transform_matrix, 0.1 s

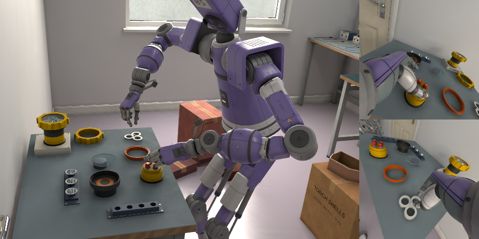R 345 -255 72, -9 19 -98, 90 43 0, 6, tips 15 31 124, 16 61 125, 6 44 74, -10 40 66. L 384 113 108, 20 -80 -57, -97 -23 -2, 54, tips 14 -4 126, 15 -93 124, 5 -53 96, -10 -42 83. Base. Camera 880 1245 794, -42 -82 -40, -90 43 6
right matrix: -0.423 0.902 -0.091 0.345 0.882 0.432 0.186 -0.255 0.207 -0.001 -0.978 0.072; gripper: 0.006; thumb: 0.015 0.031 0.124; index: 0.016 0.061 0.125; middle: 0.006 0.044 0.074; ring: -0.010 0.040 0.066
left matrix: 0.119 -0.973 0.199 0.384 -0.555 -0.231 -0.799 0.113 0.823 -0.016 -0.567 0.108; gripper: 0.054; thumb: 0.014 -0.004 0.126; index: 0.015 -0.093 0.124; middle: 0.005 -0.053 0.096; ring: -0.010 -0.042 0.083
base: 0.000 0.000 0.000

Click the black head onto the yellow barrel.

right matrix: -0.423 0.902 -0.091 0.345 0.882 0.432 0.186 -0.255 0.207 -0.002 -0.978 0.072; index: 0.015 0.062 0.126
left matrix: 0.119 -0.973 0.199 0.384 -0.555 -0.231 -0.799 0.113 0.823 -0.016 -0.567 0.107; gripper: 0.096; thumb: 0.014 0.035 0.108; index: 0.020 -0.127 0.109; middle: 0.003 -0.126 0.110; ring: -0.015 -0.122 0.109
